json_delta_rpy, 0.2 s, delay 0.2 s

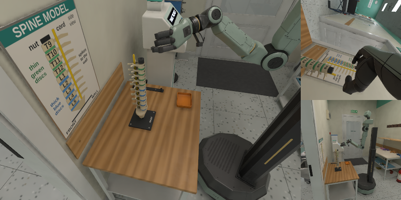R 543 371 503, 86 40 -33, -39 92 11, 31, tips 22 22 130, 22 91 132, 8 53 89, -14 48 80. Base. Camera 164 888 825, 43 -56 -71, -80 -60 -1

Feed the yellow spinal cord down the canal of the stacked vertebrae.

{"done": true}
